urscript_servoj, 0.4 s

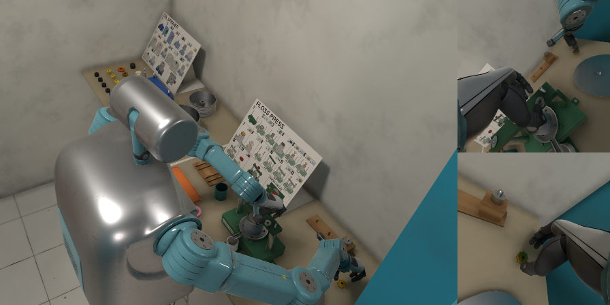R joints 62 32 -79 56 32 -50 72, 623 -327 53, 0 0 -100, 89 -45 0, 44, tips 15 17 124, 24 76 125, 7 77 125. L joints 67 2 -83 96 26 -93 80, 446 -80 197, 0 0 -100, -99 10 0, 18, tips 17 -24 107, 17 -70 108, 7 -44 74. Torso joints 364. Base. Camera -200 -653 1264, 45 58 -68, 84 -53 10
servoj([1.0759, 0.5593, -1.3834, 0.9754, 0.5663, -0.8736, 1.2511]) # right
rq_move(138) # right
set_thumb([0.015, 0.017, 0.124]) # right
set_index([0.024, 0.076, 0.125]) # right
set_middle([0.007, 0.077, 0.125]) # right
servoj([1.1654, 0.0377, -1.4405, 1.6791, 0.4498, -1.6264, 1.4013]) # left
rq_move(206) # left
set_thumb([0.017, -0.024, 0.107]) # left
set_index([0.017, -0.070, 0.108]) # left
set_middle([0.007, -0.044, 0.074]) # left
set_torso([0.364])
set_base([0.000, 0.000, 0.0000])

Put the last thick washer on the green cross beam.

set_middle([0.006, 0.077, 0.126]) # right
servoj([1.1348, 0.0377, -1.4610, 1.6493, 0.4227, -1.5884, 1.4039]) # left
set_thumb([0.017, -0.023, 0.107]) # left
set_index([0.017, -0.071, 0.108]) # left
